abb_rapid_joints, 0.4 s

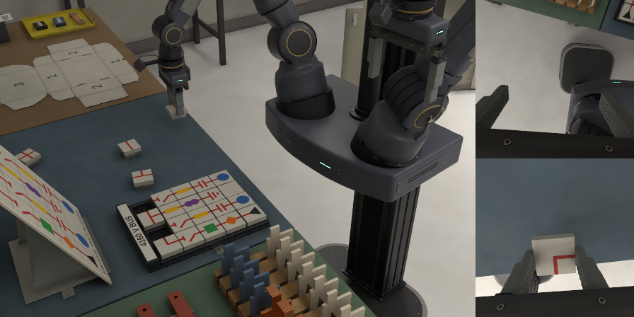R joints 21 15 -8 120 -26 38 3, 334 -372 66, 0 0 -100, -20 -98 0, 47. L joints -16 -14 -8 91 -23 105 3, 281 320 395, 0 0 -100, 0 -100 0, 110. Torso joints 585. Base. Camera 1010 849 850, -48 -66 -57, -80 60 -4
T_ROB_R: MoveAbsJ [20.6,14.6,-7.8,120.0,-25.7,38.5,3.1], vmax, fine, tool0;
T_ROB_R: g_MoveTo 46.9;
T_ROB_L: MoveAbsJ [-15.9,-14.2,-7.8,90.7,-22.6,105.4,2.8], vmax, fine, tool0;
T_ROB_L: g_MoveTo 110.0;
Set_torso [585.1];
Set_base [0.0,0.0,0.0];

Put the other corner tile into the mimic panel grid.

T_ROB_R: MoveAbsJ [5.2,21.4,-8.1,112.6,-24.2,44.1,38.1], vmax, fine, tool0;
T_ROB_R: g_MoveTo 36.9;
Set_base [0.1,0.0,0.0];
